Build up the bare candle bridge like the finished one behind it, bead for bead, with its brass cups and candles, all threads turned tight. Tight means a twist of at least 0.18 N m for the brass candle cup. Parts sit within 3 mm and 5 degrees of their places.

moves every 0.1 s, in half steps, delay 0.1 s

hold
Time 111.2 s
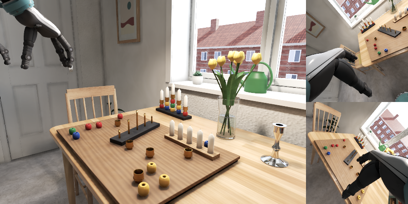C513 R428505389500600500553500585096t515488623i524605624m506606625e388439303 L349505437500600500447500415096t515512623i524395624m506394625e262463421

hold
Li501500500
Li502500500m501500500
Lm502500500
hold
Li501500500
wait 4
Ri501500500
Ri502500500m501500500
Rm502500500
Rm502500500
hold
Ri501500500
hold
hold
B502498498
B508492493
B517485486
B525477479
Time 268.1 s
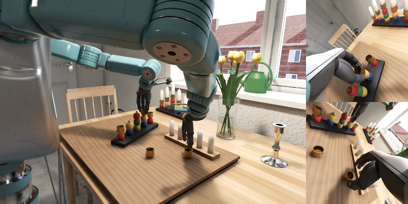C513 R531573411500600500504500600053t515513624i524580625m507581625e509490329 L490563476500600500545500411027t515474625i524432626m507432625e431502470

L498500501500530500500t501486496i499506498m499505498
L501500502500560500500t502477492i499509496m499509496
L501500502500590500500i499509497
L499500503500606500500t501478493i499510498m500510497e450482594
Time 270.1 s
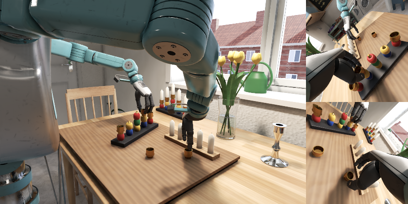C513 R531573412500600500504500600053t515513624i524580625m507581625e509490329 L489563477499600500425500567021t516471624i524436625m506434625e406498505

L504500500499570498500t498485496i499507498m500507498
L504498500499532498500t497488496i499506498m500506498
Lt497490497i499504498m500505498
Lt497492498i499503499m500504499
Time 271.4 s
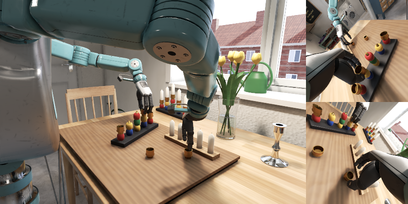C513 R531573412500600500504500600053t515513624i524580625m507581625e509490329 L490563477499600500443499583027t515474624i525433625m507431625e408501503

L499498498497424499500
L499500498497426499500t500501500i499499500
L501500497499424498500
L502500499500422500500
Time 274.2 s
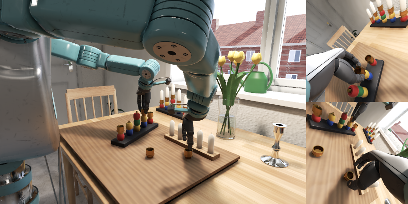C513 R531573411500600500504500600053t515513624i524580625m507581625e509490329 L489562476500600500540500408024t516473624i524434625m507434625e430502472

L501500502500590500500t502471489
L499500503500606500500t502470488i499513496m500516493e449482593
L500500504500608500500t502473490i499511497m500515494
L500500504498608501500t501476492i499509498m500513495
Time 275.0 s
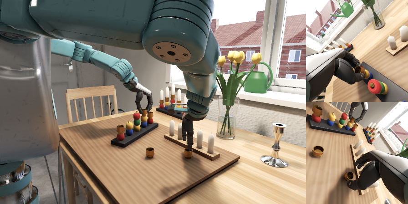C513 R531573411500600500504500600053t515513624i524580625m507581625e509490329 L489563476500600500418500442021t516472624i524436625m506435625e411495502

L501502502498604501500t499491498i500501499m500504498e474454526
L501500502497588499500i500502500m500505498
L502500503499568498500t500487496i499505499m500508497
L502500503499558498500t500481494i499508498m500511496
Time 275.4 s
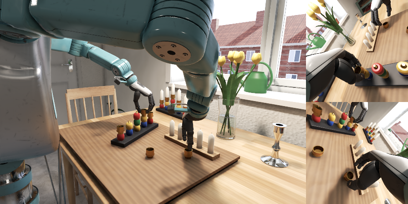C513 R531573412500600500504500600053t515513624i524580625m507581625e509490329 L489563476499600500400499504022t516472624i524435625m506434625e405487508

L504500502500556500500m500510496
L504498502500560500500t500482495e500546493
L504498502500564500500e502570485
L504498502499568498500t499483495i499506498e515572472
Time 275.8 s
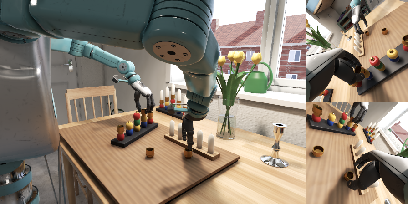C513 R531573411500600500504500600053t515513624i524580625m507581625e509490329 L489563477499600500414499551021t516471624i524436625m507434625e405490508

L504500502500578500500t499484495
L504500502500590500500t498485496i499506499m499509497
L503500501499574498500t498486496i499506499
L502498499499536498500
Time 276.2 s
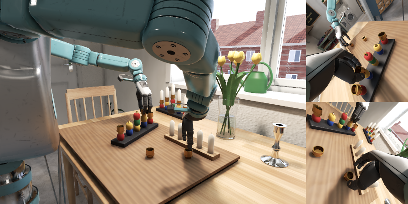C513 R531573411500600500504500600053t515513624i524580625m507581625e509490329 L489563477499600500447499585021t517471624i524435625m507434625e413500499

Li499505498m500508497
Lt497488497i499504499m500507498
L503500501501500502500t497489497
Lt497490497m500506497
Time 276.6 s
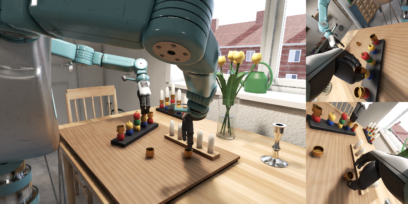C513 R531573412500600500504500600053t515513624i524580625m507581625e509490329 L489563477500600499469501595021t517471624i524435625m506435625e416500495

Li499504499
Lt498493498i499502499m500504498
L503498501500496500500t500498500i500501500m500501500
L503498501500486500500t500501500i500499500m500500501
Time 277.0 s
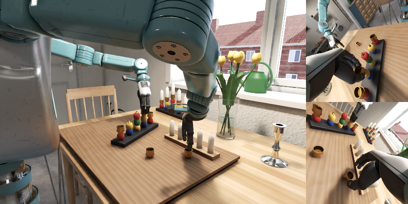C513 R531573412500600500504500600053t515513624i524580625m507581625e509490329 L489563477500600499470500595022t516472624i524435625m506434625e417500495

L503500501500468500500t500501500i500499500m500499500
L501500502501448502500t500502500i500498500m500498500
L500500500501432502500t500502500i500498500m500497500
L500500500500420500500t500505500i500495500m500494500
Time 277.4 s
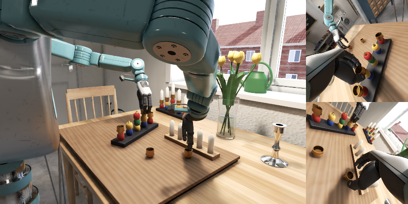C513 R531573411500600500504500600053t515513624i524580625m507581625e509490329 L490563477500600500450500586026t517474624i524433625m506434625e411501500

L499500498499420498500t499504500
L499500498499424498500i500497500
L499500498500428500500t499501500m500499500
L499500498498428501500e490498506
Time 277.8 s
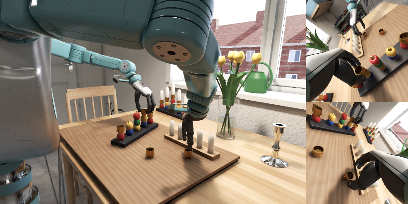C513 R531573412500600500504500600053t515513624i524580625m507581625e509490329 L489563477500600501411500547035t516478624i524428625m506428625e402497508

L502500499497424499500
L501500502499420498500
L503498501502410499500
L503498501502400499500
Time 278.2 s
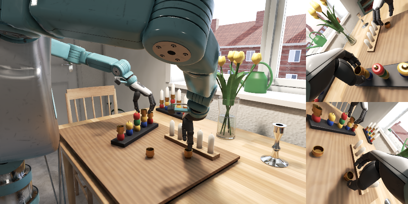C513 R531573411500600500504500600053t515513624i524580625m507581625e509490329 L489563476499600499400499502035t516478624i524428625m506428625e401499508

L503498501502394499500e552528454
L501500502500394500500
L500500500500394500500
L500500500500392500500e565516422
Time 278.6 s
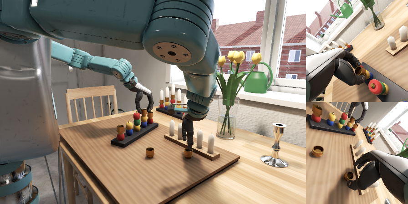C513 R531573412500600500504500600053t515513624i524580625m507581625e509490329 L489563477500600499430500429035t516478624i524428625m506428625e410505499

L499502498501392502500
L501500497501394502500e564498409
L498504497499398503500e564476414
L499500498501404502500e562454415
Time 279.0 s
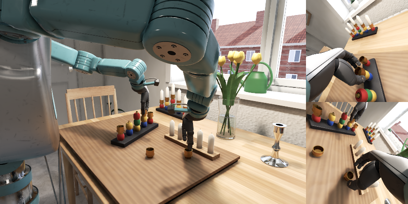C513 R531573411500600500504500600053t515513624i524580625m507581625e509490329 L490563477501600499500499400035t516478624i524428625m506428625e423508482

L500498500503432501500
L500496500502468499500
hold
hold
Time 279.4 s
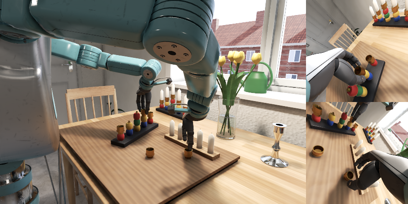C513 R531573411500600500504500600053t515513624i524580625m507581625e509490329 L489562476500600500547500412035t516478624i524428625m506428625e432502469

hold
L500500500500504500500t499496500i500504500m500504500
L500500500500506500500t499495500i500505500m500505500
L500502500500506500500t500495500i500505500m500505500
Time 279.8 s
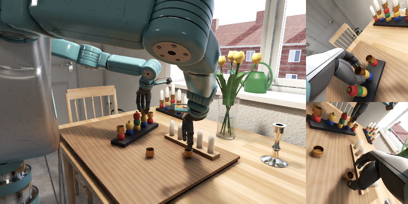C513 R531573411500600500504500600053t515513624i524580625m507581625e509490329 L489562477500600500547500412034t515478624i524429625m506428626e431502469

L501502502500510500500t500495500i500505500m500506500
L500500500500518500500t500495500i500505500m500505500e495494522
L500500500500530500500t501493498i499503499m500503498
L501500502500560500500t502478493i498509497m499509495
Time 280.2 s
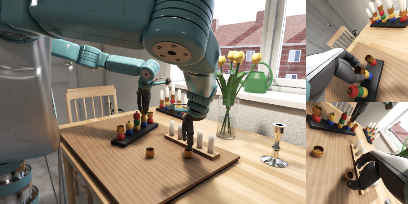C513 R531573411500600500504500600053t515513624i524580625m507581625e509490329 L489563477500600500541500409024t515473625i524434625m506434626e431502472

L501500502500590500500t503467485i498514494m499515492
L499498503500604500500t503466485i498515494m499516492e449482593
L499498503500608500500t503465484i498515494m500518492
L500498504500608500500
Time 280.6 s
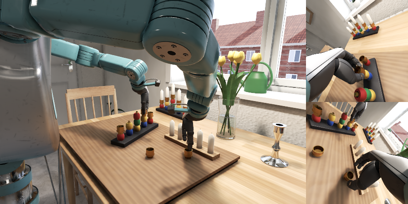C513 R531573411500600500504500600053t515513624i524580625m507581625e509490329 L489563476501600500484500401020t516471624i524437624m506434625e423500487

L500498504500610500500t503466485i498514495m500517492e437472574
L502498503498610501500t502468486m499516493
L502498503498610501500t502470487i498512496m499515493e445466555
L502498503500608500500t501472489i498511497m500514494
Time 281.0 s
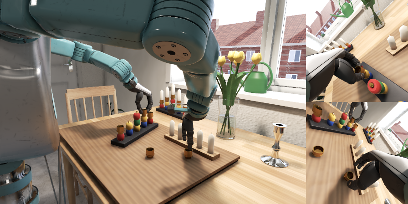C513 R531573411500600500504500600053t515513624i524580625m507581625e509490329 L489563476500600500418500442020t517471624i524437624m506434625e410495502

L501500502500604500500t500474490i498510497m500513495e474454526
L501500502497586499500t498475491
L503498501497568499500t496476491m500512495
L503498501500558500500t495477491
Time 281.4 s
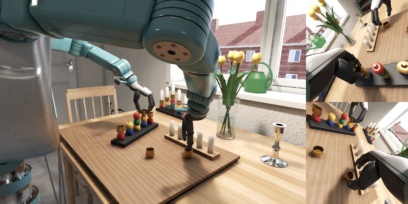C513 R531573412500600500504500600053t515513624i524580625m507581625e509490329 L489563477499600500401499510020t520470624i524435625m505435625e405487508

L503498501502558499500t493477491
L503498498502562499500t492475490i499513496e499550494
L502498499500568500500e502572485
L503498501500572500500t490474490e515574472
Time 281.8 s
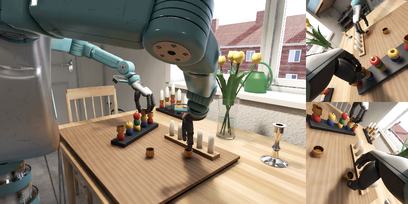C513 R531573412500600500504500600053t515513624i524580625m507581625e509490329 L489563477500600500413500550019t523470624i523435625m505437624e405490508

L502498503500580500500t488475490i498511496
L502498503500592500500
L501498502498576501500t484477490m501509496
L500498500498540501500t481478490
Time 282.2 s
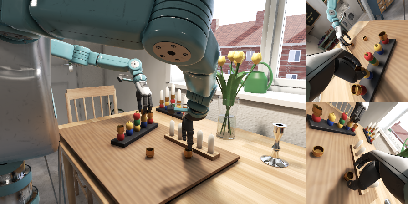C513 R531573411500600500504500600053t515513624i524580625m507581625e509490329 L489563477500600500453500588016t527468623i524435625m505437624e412500499

hold
hold
Lt482478490m501511495
R502506499t500504500i500497500m500496500 Lt491484494i499507498m500508497
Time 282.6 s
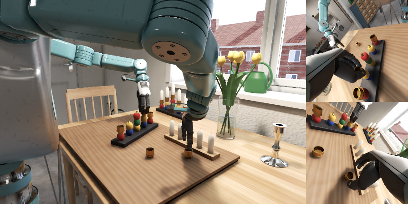C513 R530573411500600500504500600053t515513624i524580625m507581625e509490329 L489563476500600499469501595015t525467623i524438624m505436624e416501495

R502516499t500509500i500491500m500491500 L507498503502500499500t496495499i500502500m500502500
R503528501t500512500i500488500m500488500 L507498503502496499500t500501500i500499500m500499500
R501536502t500511500i500488500m500488500 L505498504503492501500t499501500i500499500m500498500
R500538500t500509500i500495500m500495500e500514512 L504498502501484502500t498501500i500498500m500498500
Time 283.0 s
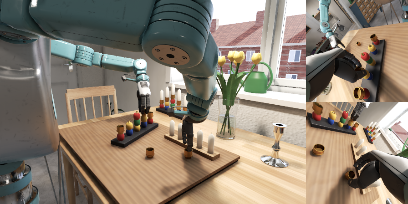C513 R531576411500600500504500600038t515520624i524572625m507573625e509492330 L489563476500600499468501595017t528468623i524437625m505436624e416501496

R500528500t500502500i500496500m500496500 L502498503500470500500t497502500i500498500m500497500
R502516499t500502500m500499500 L502498503500456500500t494508500i499493500m500493500
R500508500t500505498i499496499m500495498 L499500503501438502500t490516501i500485500m500488501
Rt502520494i498490497m499490496 L498500501501422502500t487519501i499485501m501488501
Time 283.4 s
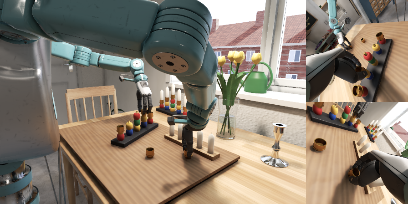C513 R531581411500600500504500600025t515526624i524566625m507567626e509494332 L489563477500600499453501588022t528471623i524434625m505433624e411501500

Rt503531488i497485495m499485493 L497490499500430500500t491512501i500491501
Rt503528489m499486494 L498466501499458498500t496504500
R497492502500496500500t503527490m500485494 L487452513497476499500
R491476508500490500500t503525491i499487496 L463450535498478501500e451460535
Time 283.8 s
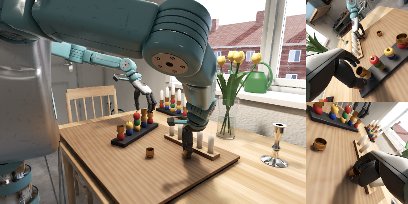C513 R531582411500600500504500600021t515529623i523564625m506565625e509495332 L489560477500600500417500556053t515488624i524419626m506420625e402497508

R477462519500482500500t502521493i499488497m500487495 L440468556500474500500t500499500e429464541
R454456533502474499500t501517495i499491498m499489496 L424498568500470500500e414482539
R438462545500466500500t501512497i499493498m499491497 L424526570498470501500e413500530
R431466552500462500500t501508498i499495498m500493497 L430538566498472501500
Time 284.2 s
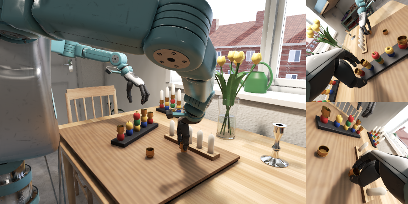C513 R526576415500600500492500600021t515529623i524564625m507566626e510492332 L478553487501600500408501539052t515487624i524420626m506420625e389490516

R428470551500462500500t501506499i499497499m500495498 L443540552500476500500
R428472551500462500500t501504499i499498499m500497498 L462536533501484502500
R428470551500462500500t501506499m500496499e508492551 L482528516501492502500
R428472551501462502500t501509498i499497499m500496498e507492557 L495514508
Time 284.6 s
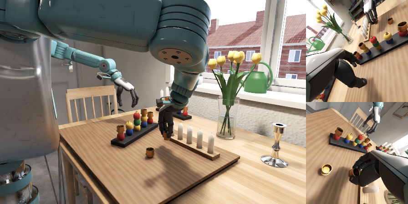C513 R511569426501600500465500593023t515527624i524564625m506565625e511491340 L466561498500600500403500523052t515487624i524420626m506420625e375492519

R428472551501462502500t501513497i499494499m500494498 L499504503500498500500
R428472551500462500500t501515496m500493497
R428472551500464500500i499493498m500492497
R428472551498464501500t501513496i499493498
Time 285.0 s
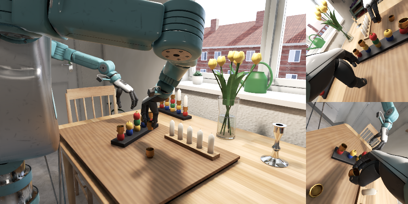C513 R496563437500600501440500580022t515528624i524564625m507565625e512490352 L466563499500600500402500521052t515487624i524420626m506420625e375493519

R430474550498464501500t501511497i499494498e491496574
R432478549500464500500m499493498e487496574
R442488543501470502500t500510498i500495499e485502563
R460502530501480502500
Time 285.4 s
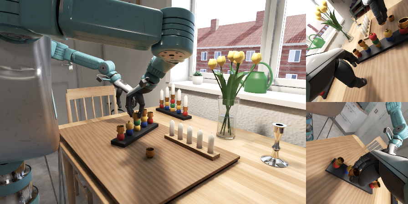C513 R481558447500600500421500561022t515528624i524564625m507565625e510490367 L466563499500600500402500521052t515487624i524420626m506420625e375493519

R479510515500490500500m500494498
R491506505502496499500t501509498i499496499m500495498
Rt501507498i499498499m500496498
R500500500t501505499m500497499
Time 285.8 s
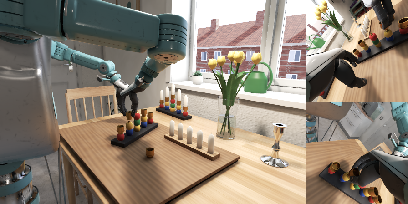C513 R475559451500600500415500553022t515528624i524564625m506565626e508491374 L466563499500600500402500521052t515487624i524420626m506420625e375493519

Rt500504499i500499500
Rt500506499i500497500m500496499
Rt500508498i499496499m500495498e497522495
Ri499495499e493550488
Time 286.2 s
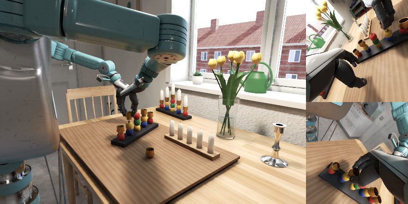C513 R475559452500600501415500553023t515527624i524565626m506565626e508491374 L466563499500600500402500521052t515487624i524420626m506420625e375493519

Rt500506499i499497499e487564487
Rm500496499e484566489
Re480564494
Rt501505499i500498500m500497499e475564497
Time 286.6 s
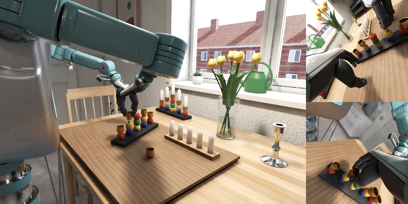C513 R475559451500600501415500553023t515527624i524564625m506564625e506503371 L466563499500600500402500521052t515487624i524420626m506420625e375493519

Re469564500
Rt501504499e464562503
Rt500503499i500498499m500498499e460560508
Re457558510
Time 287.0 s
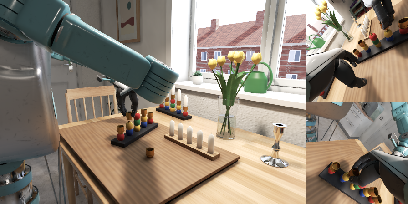C513 R475559451500600501415499553023t515527624i524564626m506564626e500516371 L466563499500600500402500521052t515487624i524420626m506420625e375493519

Rt500502500i500499500e453556515
Rt500505499i499498500m500497499e449552520
Rt501510498i499497499m500496499e444546523
Rt501508498e441542527
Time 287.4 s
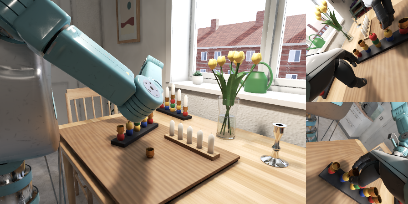C513 R475559451500600501415499553023t515526624i524564626m506564625e490528373 L466563499500600500402500521052t515487624i524420626m506420625e375493519

Rt500506499m500497499e457528522
Rt500505499i500498500
L500500500
hold
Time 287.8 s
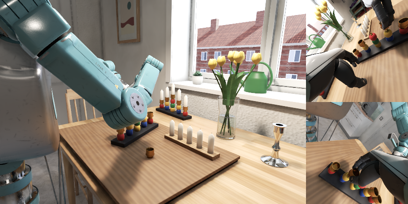C513 R475559451500600501415499553023t515527624i524564625m506564626e481534377 L466563499500600500402500521052t515487624i524420626m506420625e375493519

Rt500504499m500497499
hold
Rt500503499m500498499e512492497
Rt500502500i499499499e534478486
